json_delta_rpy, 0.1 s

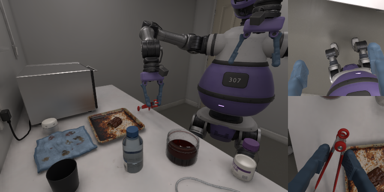R 597 -270 127, 19 19 -96, 70 -72 0, 23. L 479 23 294, 0 0 -100, 0 -100 0, 100. Camera 1048 -32 346, -79 -50 -35, -53 85 0

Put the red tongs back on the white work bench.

{"right": {"position": {"x": 3.2, "y": 4.3, "z": -15.2}, "rotation": {"roll": -2.4, "pitch": 2.6, "yaw": 0.0}, "grip": 0.22}}
